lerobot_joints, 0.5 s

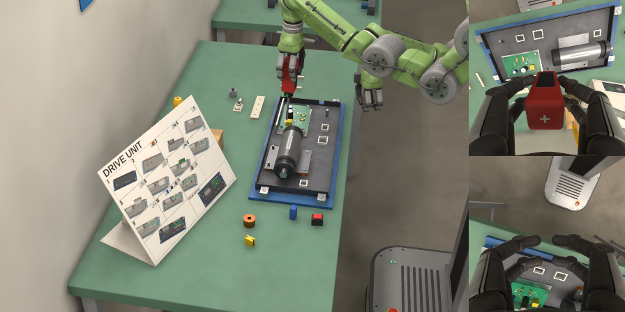R joints -17 -44 59 97 116 153 23, 320 -126 108, -4 -2 -100, -34 94 0, 14, tips 19 -15 131, 18 15 131, -18 15 130, -18 -15 131. L joints -24 25 60 31 112 157 35, 568 -19 270, 0 0 -100, 20 98 0, 33, tips 18 23 146, 18 -25 146, -18 -25 146, -18 26 146. Torso joints 816. Base. Camera 387 1670 1246, 17 -78 -61, -98 -20 -2
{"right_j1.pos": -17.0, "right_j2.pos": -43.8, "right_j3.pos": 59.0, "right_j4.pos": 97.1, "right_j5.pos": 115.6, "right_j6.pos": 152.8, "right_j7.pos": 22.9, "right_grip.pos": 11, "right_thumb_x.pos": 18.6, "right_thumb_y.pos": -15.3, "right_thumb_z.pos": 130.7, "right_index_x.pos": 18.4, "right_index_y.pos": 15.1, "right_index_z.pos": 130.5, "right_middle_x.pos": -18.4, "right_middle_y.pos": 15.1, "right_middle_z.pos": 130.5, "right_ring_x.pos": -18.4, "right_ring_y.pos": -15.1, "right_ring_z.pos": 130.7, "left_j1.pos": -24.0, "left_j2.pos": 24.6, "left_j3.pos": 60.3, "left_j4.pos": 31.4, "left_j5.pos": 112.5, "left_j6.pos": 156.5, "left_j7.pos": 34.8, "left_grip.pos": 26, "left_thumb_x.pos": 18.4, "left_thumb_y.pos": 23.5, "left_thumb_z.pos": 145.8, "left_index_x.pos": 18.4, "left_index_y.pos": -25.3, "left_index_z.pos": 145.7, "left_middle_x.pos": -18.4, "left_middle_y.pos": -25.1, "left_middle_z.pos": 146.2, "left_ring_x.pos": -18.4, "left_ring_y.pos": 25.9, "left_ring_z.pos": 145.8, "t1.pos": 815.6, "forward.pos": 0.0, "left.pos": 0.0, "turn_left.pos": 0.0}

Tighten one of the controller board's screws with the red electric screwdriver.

{"right_j1.pos": -17.1, "right_j2.pos": -43.5, "right_j3.pos": 59.1, "right_j4.pos": 97.2, "right_j5.pos": 114.4, "right_j6.pos": 154.1, "right_j7.pos": 21.8, "right_grip.pos": 12, "right_thumb_x.pos": 18.6, "right_thumb_y.pos": -15.4, "right_thumb_z.pos": 130.8, "right_index_x.pos": 18.4, "right_index_y.pos": 15.6, "right_index_z.pos": 130.9, "right_middle_x.pos": -18.4, "right_middle_y.pos": 15.7, "right_middle_z.pos": 131.1, "right_ring_x.pos": -18.4, "right_ring_y.pos": -15.7, "right_ring_z.pos": 131.3, "left_j1.pos": -29.7, "left_j2.pos": 16.3, "left_j3.pos": 64.0, "left_j4.pos": 32.8, "left_j5.pos": 118.9, "left_j6.pos": 149.3, "left_j7.pos": 48.0, "left_grip.pos": 14, "left_thumb_x.pos": 18.2, "left_thumb_y.pos": -10.3, "left_thumb_z.pos": 128.8, "left_index_x.pos": 18.4, "left_index_y.pos": 21.5, "left_index_z.pos": 117.8, "left_middle_x.pos": -18.4, "left_middle_y.pos": 23.8, "left_middle_z.pos": 116.3, "left_ring_x.pos": -18.4, "left_ring_y.pos": -22.0, "left_ring_z.pos": 117.9, "t1.pos": 812.8, "forward.pos": -0.1, "left.pos": 0.0, "turn_left.pos": 0.0}
